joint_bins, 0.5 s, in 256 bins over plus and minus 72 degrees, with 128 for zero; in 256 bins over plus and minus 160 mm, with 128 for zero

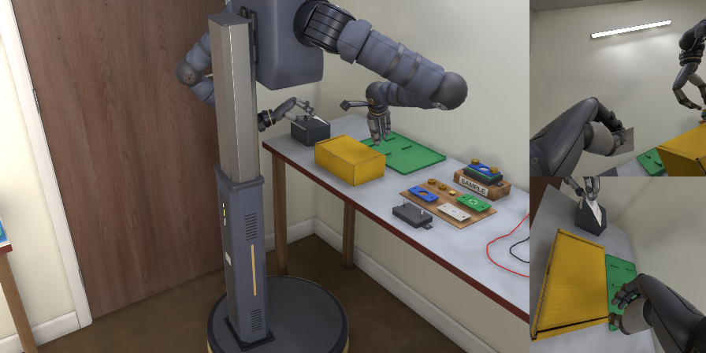R joints 59 37 -107 118 18 -51 42, 371 -39 134, 13 -13 -98, 48 87 -5, 12, tips 15 33 125, 21 61 125, 4 61 125, -13 61 122, -27 63 109. L joints -47 19 -3 94 1 59 21, 270 229 150, 84 -39 -38, -41 -1 -91, 0, tips 15 -39 124, 20 -50 125, 4 -52 125, -13 -54 121, -27 -50 109. Torso joints 882. Base. Camera -636 -1386 911, 35 80 -48, 91 -42 -4

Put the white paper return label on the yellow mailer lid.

128 128 128 128 128 128 128 35 128 128 128 128 128 128 128 128 128 128 128 128 128 128 128 138 115 102 129 131 120 99 0 128 129 128 128 129 128 128 127 129 128 128 128 128 128 128 128 128 128 128
